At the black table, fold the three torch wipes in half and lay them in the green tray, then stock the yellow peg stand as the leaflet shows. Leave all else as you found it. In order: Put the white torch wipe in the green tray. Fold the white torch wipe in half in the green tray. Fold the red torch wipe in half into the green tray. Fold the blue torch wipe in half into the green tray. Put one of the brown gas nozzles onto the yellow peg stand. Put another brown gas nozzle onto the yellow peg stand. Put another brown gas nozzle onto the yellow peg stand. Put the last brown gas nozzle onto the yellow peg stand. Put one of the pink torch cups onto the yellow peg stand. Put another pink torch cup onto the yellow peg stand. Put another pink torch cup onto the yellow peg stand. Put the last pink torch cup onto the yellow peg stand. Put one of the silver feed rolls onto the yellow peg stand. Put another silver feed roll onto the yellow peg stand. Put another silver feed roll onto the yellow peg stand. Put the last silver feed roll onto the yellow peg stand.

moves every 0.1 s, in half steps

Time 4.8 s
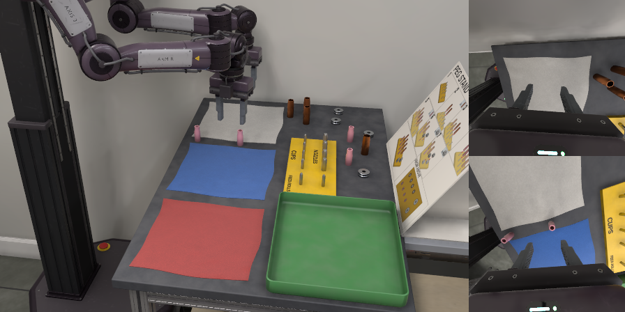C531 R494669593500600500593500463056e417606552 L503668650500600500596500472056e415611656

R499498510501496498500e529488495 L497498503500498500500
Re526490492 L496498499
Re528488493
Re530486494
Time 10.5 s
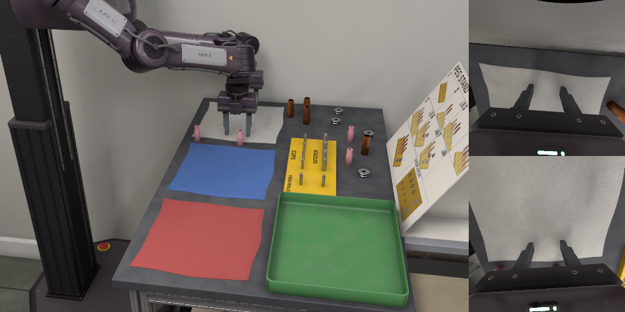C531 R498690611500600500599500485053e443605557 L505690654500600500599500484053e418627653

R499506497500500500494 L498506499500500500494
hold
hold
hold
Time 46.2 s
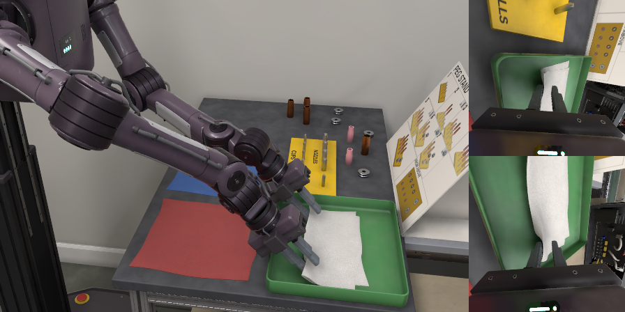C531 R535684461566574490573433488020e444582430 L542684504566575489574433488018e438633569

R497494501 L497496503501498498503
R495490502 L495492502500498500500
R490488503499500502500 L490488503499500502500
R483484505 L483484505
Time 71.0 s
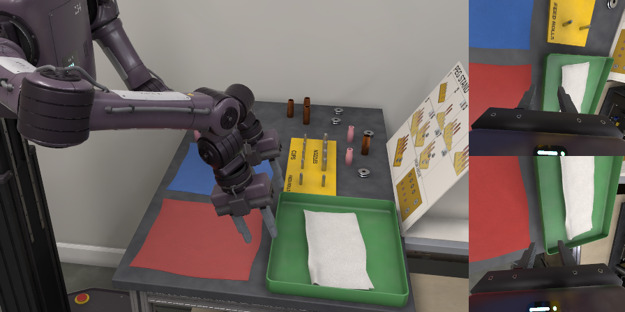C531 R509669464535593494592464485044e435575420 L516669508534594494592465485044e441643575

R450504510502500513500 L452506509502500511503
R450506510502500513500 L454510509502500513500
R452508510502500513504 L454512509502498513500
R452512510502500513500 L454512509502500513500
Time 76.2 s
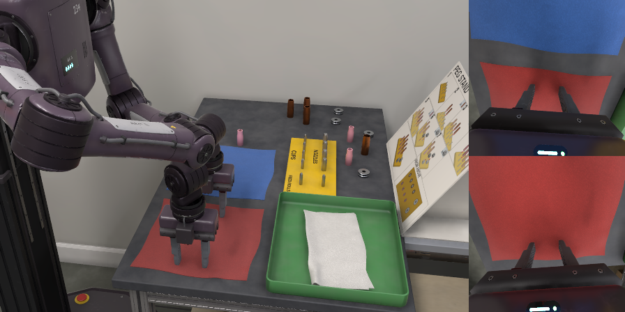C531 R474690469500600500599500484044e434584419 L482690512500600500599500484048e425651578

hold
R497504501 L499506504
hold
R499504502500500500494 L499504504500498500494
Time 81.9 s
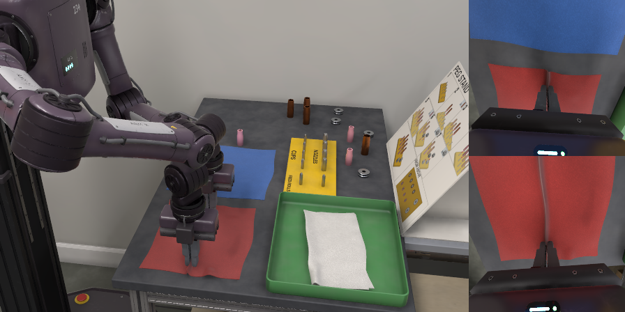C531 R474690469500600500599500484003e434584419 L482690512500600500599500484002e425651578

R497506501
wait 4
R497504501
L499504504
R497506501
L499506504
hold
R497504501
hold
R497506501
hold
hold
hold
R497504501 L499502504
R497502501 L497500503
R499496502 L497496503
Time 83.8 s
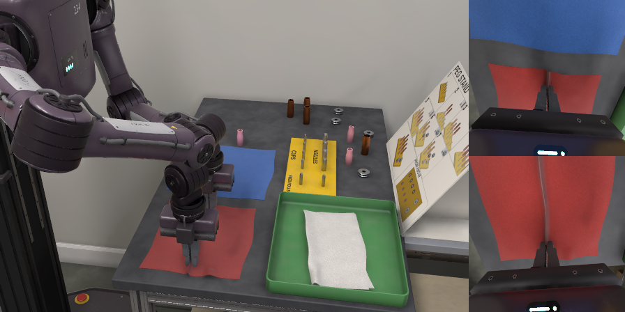C531 R474690469500600500599500484003e433584419 L482690512500600500599500484002e425651578

R499492502 L496490505502498501500
R499486502500498500495 L496484505
R499482502 L497482503
R499480502499500497500 L497480503
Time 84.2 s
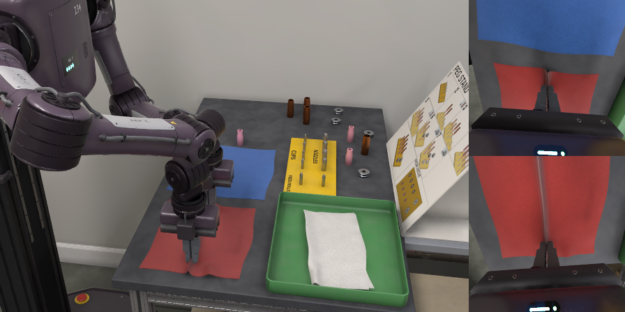C531 R474687469500600500599500484003e433583419 L481687512500600500599500484002e426651579

R499478502 L499478504501500498500
R498474499499500496500 L499476502499500496500
R500472500498500493500 L499472502498500493500
R499468502498500493500 L499468504498500493500
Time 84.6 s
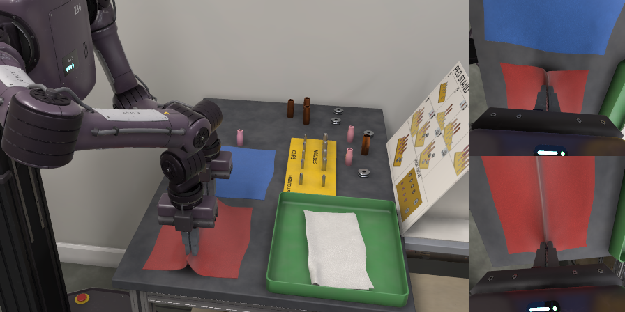C531 R475681469504600500599496484002e431581417 L481681512504600500599496484002e428650581

R499466502498500495500 L499466504500500494500
R499464502498500493500 L501464503500500494500
R499462502498500493500 L501462503498500493500
R499460502498500493500 L499462502498500493500
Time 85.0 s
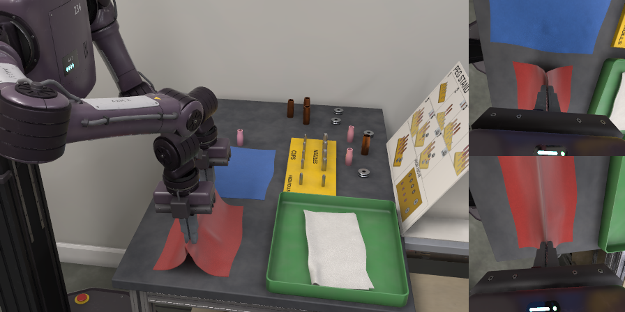C531 R475673469509600499598491484002e428578415 L482673512509600499598491484002e432649583

R499460502498500493500 L499460504500500494500
R499462502498500495500e492480497 L501460504500500494500e509496499
R499462502498500493500e494478498 L501462503498500493500e489502490
R502462501497500490500 L504462501497500490500e490504492
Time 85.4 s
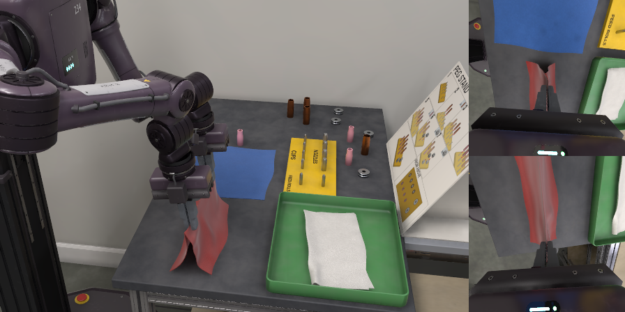C531 R475665469515599498598485485002e426574414 L482665513514599498598486485002e433648583

R506460500498500487500 L506460502498500487500e504498499
R513456500497500484500 L512458502497500484500e516494503
R517454500497500484500 L517456500497500484500
R524456498497500484500 L523456500498500482500
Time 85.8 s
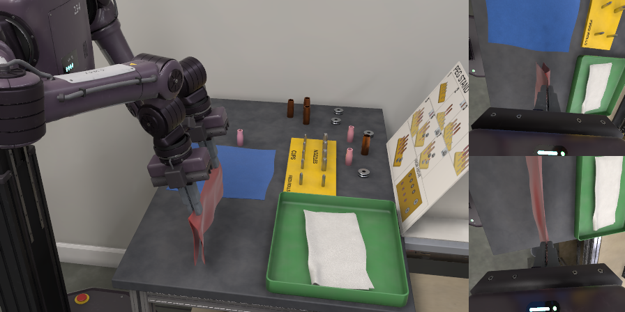C531 R479655469526597496595474485002e423571412 L486655512525597496596475485002e436647584

R527462497497500484500 L528460499498500482500
R529470497495500483500 L530470498497500484500
R533478497496500482500 L533478497497500484500
R542484496496500482500 L539486497498500482500
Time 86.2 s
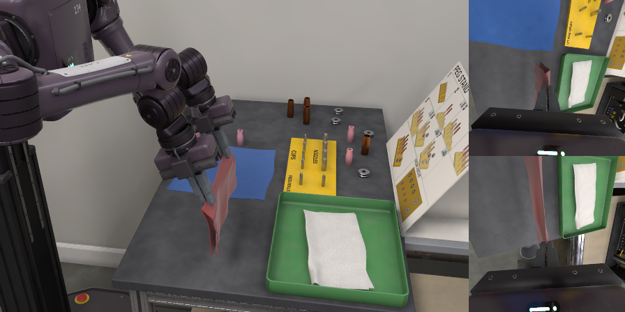C531 R486650468538592494591462486002e422570412 L493649511537593495592462485002e441645585

R551490495498500482500 L550490497496500482500
R564492493498500482500 L566494494496500482500
R575494491496500482500e519500511 L577494491496500482500
R587494488496500482500e526496516 L587494488498500482500
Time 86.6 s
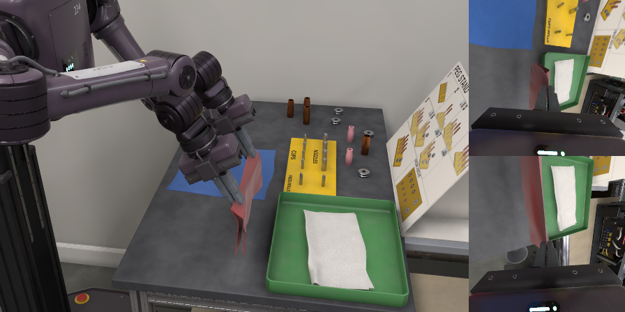C531 R501648465550586492585450487002e424570413 L508648509549587493586450486002e445642585

R591492488498500482500 L591492488498500482500
R591494488498500482500 L591494488496500482500
R591494488496500482500 L589494487496500482500
R585494488498500482500 L584494490495500483500
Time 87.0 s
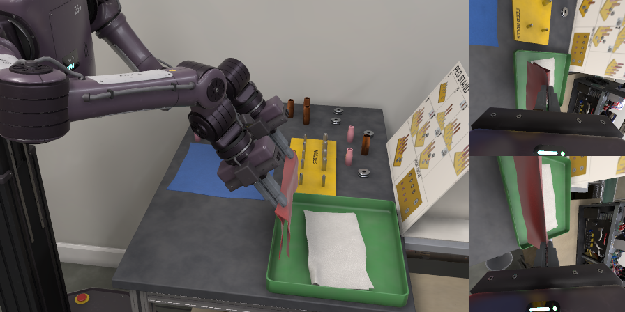C531 R522647462560579490578439488002e430571416 L529647506560580491579440488002e450639581

R580494490497500484500 L579496492497500484500
R574498490498500487500e532508522 L574498490498500487500
R571500491498500489500e533502527 L571500491497500490500
R569502491499500491500 L569502491497500490500
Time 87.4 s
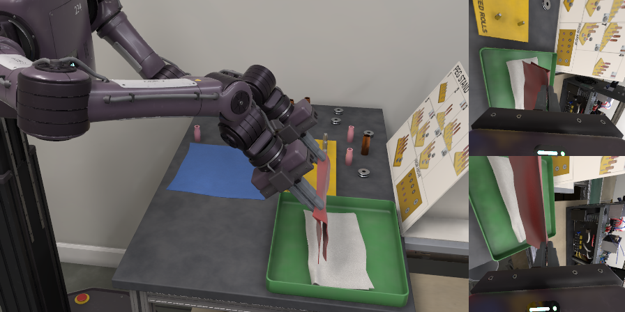C531 R538648460567574489573432489002e435573421 L546647503566574490574433489002e453635576

R568504492499500491500 L568504492497500490500
R567506492499500491500 L567508492499500491500
R567508492499500491500 L567510492499500491500
R565510491499500491500 L564510493499500491500e525464473
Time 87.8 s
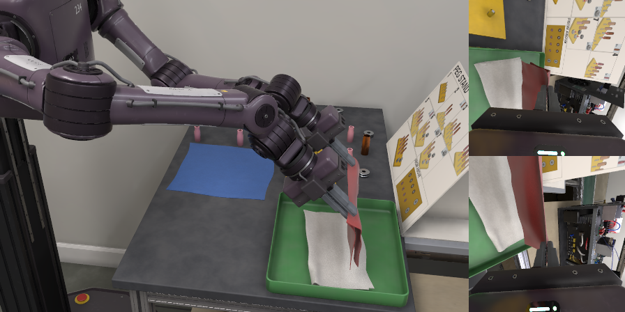C531 R554650457571570489569428489002e442576427 L561650501571570490569429489002e457629569

R564510493497500490500 L562512492497502490500e525462473
R559512495497500490500 L560512494496500492500e522456468
R553510495499500491500 L551512495498500493500
R540510495500500494500 L538510494
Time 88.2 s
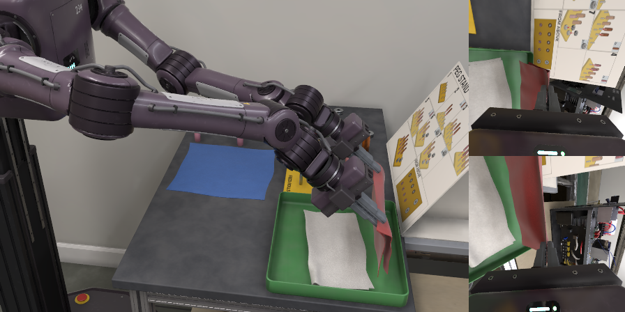C531 R567653456575565488564424490002e448580434 L574653499574566489565425490002e462621564

R527506497499500496500 L525506496499500496500
R513502500 L511500500
hold
hold
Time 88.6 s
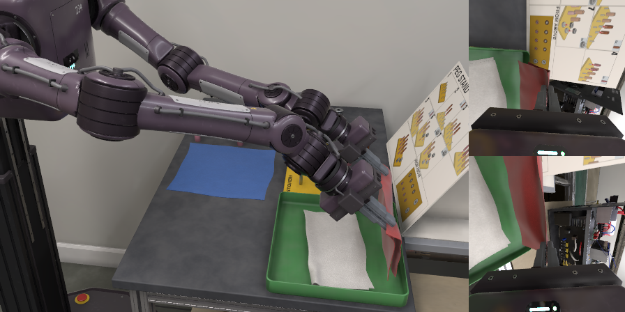C531 R570653455576564488564423490002e450582437 L577653498575565489564424490002e463617561

L496498505
hold
hold
hold
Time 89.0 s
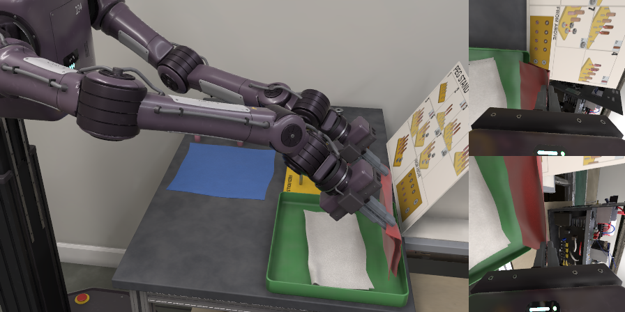C531 R570653455576564488564423490002e450582437 L577653498575565489564424490002e463617561

hold
hold
hold
hold
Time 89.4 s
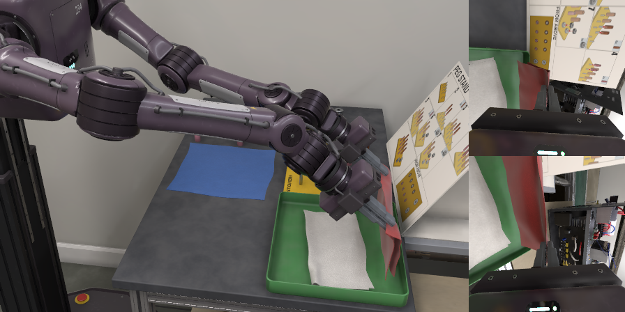C531 R570653455576564488564423490002e450582437 L577653498575565489564424490002e463617561

hold
hold
hold
hold
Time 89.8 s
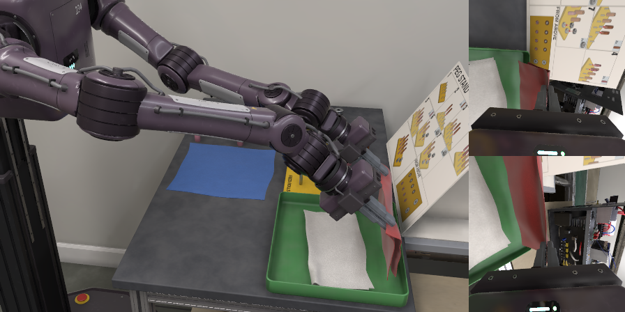C531 R570653455576564488564423490002e450582437 L577653498575565489564424490002e463617561

hold
hold
R497502501 L494502504
R497506503 L494506504
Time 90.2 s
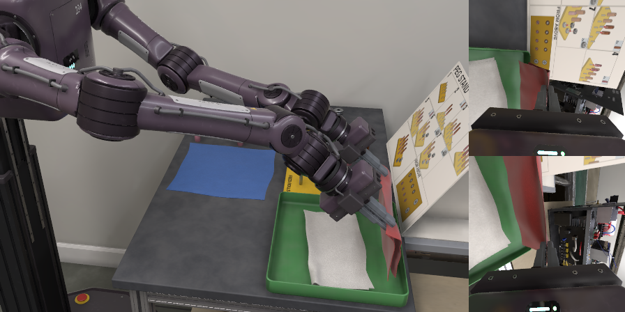C531 R570654455576564488564423490002e450582437 L577654498575565489564424490002e463617561

R495512502 L494512504499502497500
R493516502 L492514504
R490518503 L490518505
R490518505 L490518505
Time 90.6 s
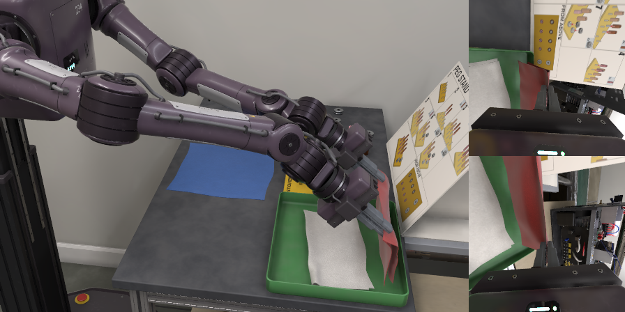C531 R569658455576564488564423490002e450584437 L576658498576564488563423490002e462619561

R488518504 L488518504
R488518504e507506511 L485518505
R486518504499500502500e504504508 L483518507499500502500
R483516505 L483516507
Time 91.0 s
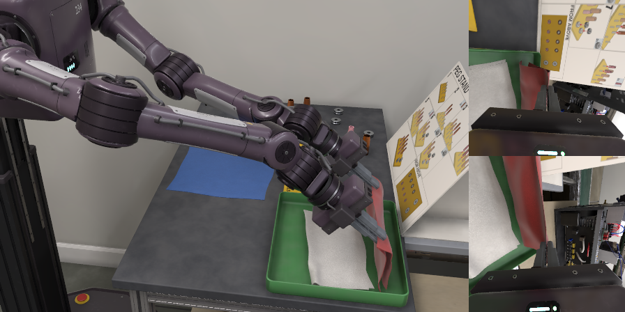C531 R566662456575565488564424490002e450585437 L573662499575565488564424490002e460622562

R480516503501500503500 L481516506501500504500
R479516505501500503500 L479518505
R480516503501500504500 L479516505501500503500
R481518506 L480518508
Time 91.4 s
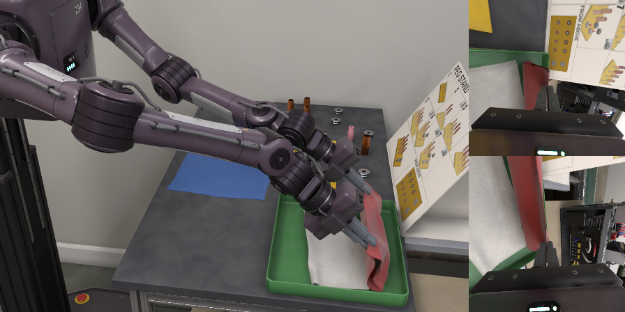C531 R562667456573567488566426490002e448586435 L569667499573567488566426489002e458625563

R481516506499500502500 L480516508499500502500
R479516505499500502500 L481516506499500504500
R479516505501500503500 L481516506
R480518503501500504500 L479516505501500503500
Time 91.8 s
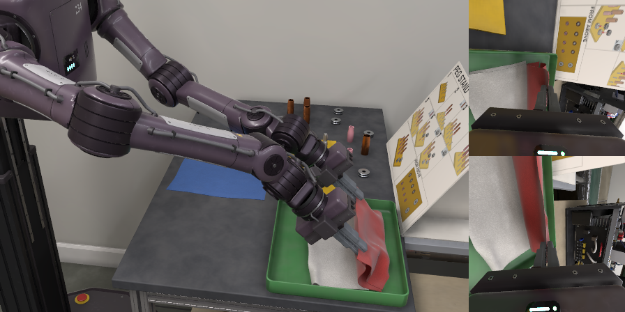C531 R559671457572569488568427489002e447587434 L565671500572568488568427489002e456628565

R480518503 L479518505501500503500
R481516506501500503500 L481516506501500503500
R481514506501500503500 L479516505501500503500e498506506
R482514504 L479514505499500502500e497506508
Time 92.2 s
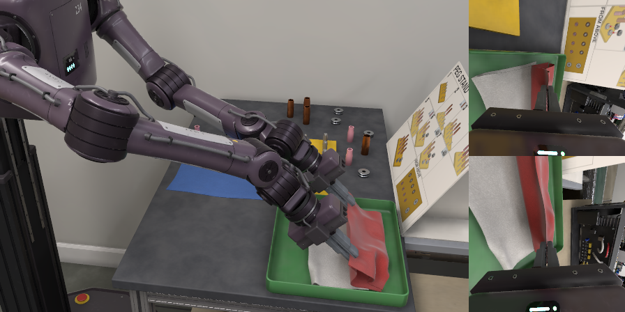C531 R555675457570570489569429489002e446589433 L561675501570570489569429489002e454631567

R479516505499500502500 L480514508499500502500
R479514505499500502500 L481514506499500502500
R480514503499500502500 L481514506501500503500
R482512504501500503500 L482512504
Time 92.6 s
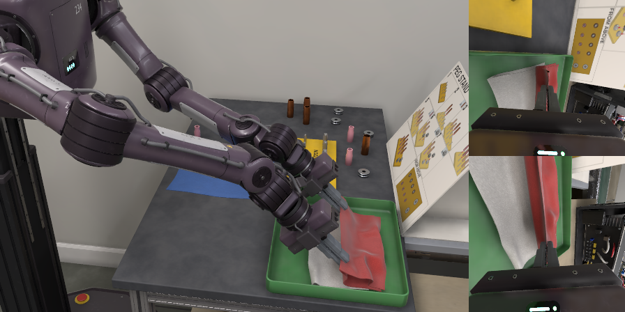C531 R551679458569571489570430489002e445590432 L558678501569571489570430488002e452633568

R482512504 L481514506499500502500
R482512504499500502500 L481512506499500502500
R482512504499500502500 L483510507499500502500
R483510505e504502506 L483510507
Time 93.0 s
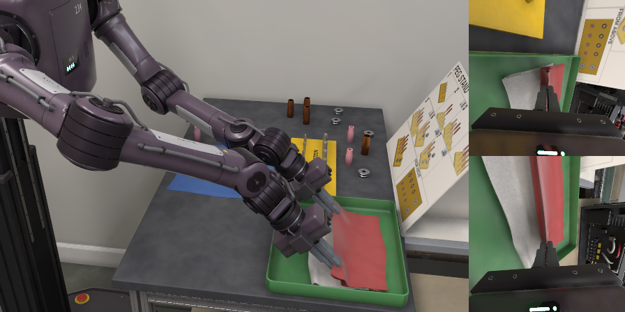C531 R547682459568572489572431489002e444591431 L554682502568572488572431489002e450636570

R486506504499500502500 L486506504
R490502503 L490504503502500501500
L494502504
hold
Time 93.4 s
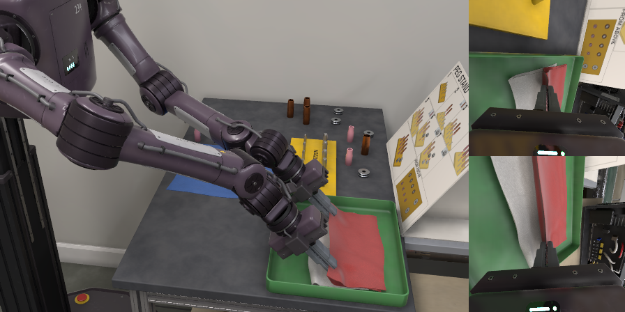C531 R546683459568573489572432489002e444590431 L553683502568573489572431488002e449637571

hold
R497498501500500500510 L497498503497500501510
R497496501500500500507 L497498501497500501507
L499496502
R499494502500500500513 L499494502500498500513
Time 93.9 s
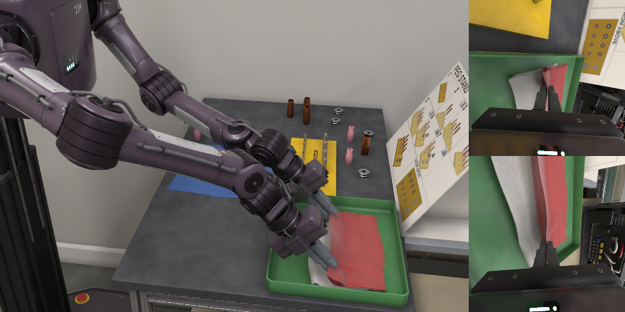C531 R546683459567573489572432489008e444590430 L553683502567573488572432489009e449637570

R499494504 L499494502
R499492504500500500510 L499494502500500500510
R497494501
R497494501500502500511 L497494503
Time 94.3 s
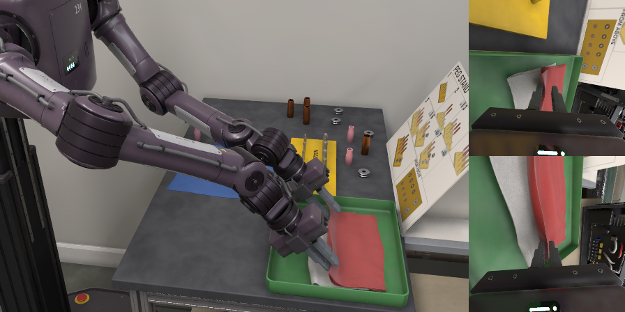C531 R546682459567573489572432489015e444590430 L553682502567573489572432489019e449636570

hold
R497494503500500500500 L495496502
R492492504 L492492504
R489488502 L490488505501500503504
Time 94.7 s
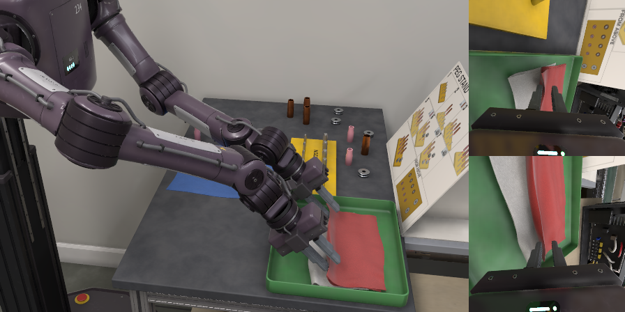C531 R545681459567573489572432488019e444589430 L552681502567573489572432489019e449637571

R484482503501500503500 L486482504
R481476506501500504504 L482476504501500503505
R476472507 L476472507
R475470506499500502507 L474470508499500502503
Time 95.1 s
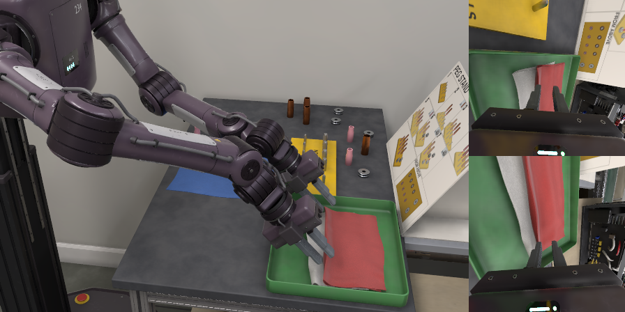C531 R541677460566575489574433488023e442587427 L549677503566575489574433488024e448638573

R473470505501500504500 L472472507501500504500
R472470507501500504505 L472470507501500504505
R473468512502500507500 L473468512502500507500
R469468515501500509505e499478496 L471468515501500509505
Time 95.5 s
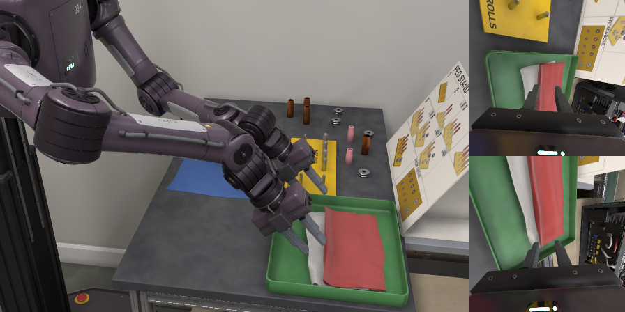C531 R536670461563577490576436487031e439583423 L543670504563577490576437488032e447640575

R471466517501500509500 L470466519501500509500
R472468520500500511500 L472468520501500509500
R477474517501500509500 L478472515502500507500
R483480513 L483480513502500507500
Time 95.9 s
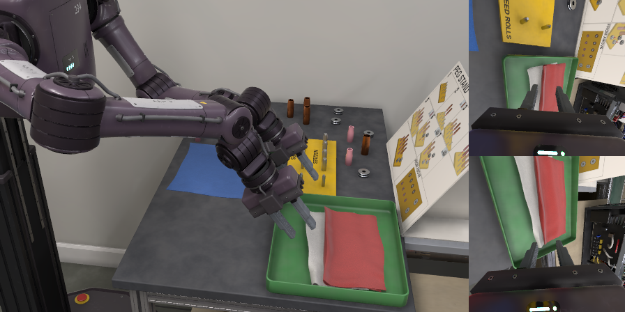C531 R530664464558581491580442487036e438579423 L537664508558581490580442487037e446641577

R490488505499500502500 L490490509
R497496503499500502503 L497496503500500500503
hold
hold
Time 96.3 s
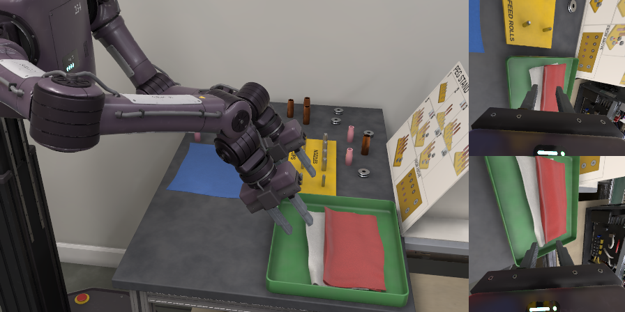C531 R529663465557582491581443487036e438578423 L536663508556582490581443487037e446641577

hold
L497498503
hold
hold
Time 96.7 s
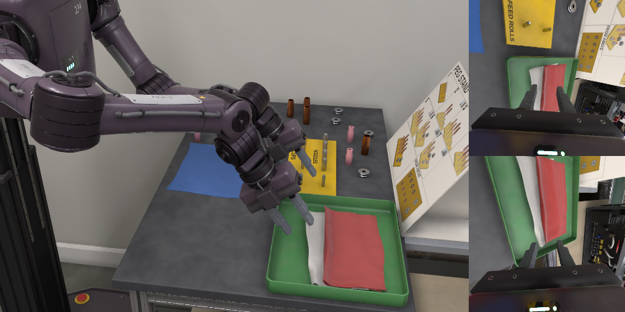C531 R529663465556582491581443487039e438578423 L536663508556582491581443487040e445641578

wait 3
L499498502
hold
hold
L497498501
hold
R496496505 L497498503
R489498513501500503500 L491498514499500502500
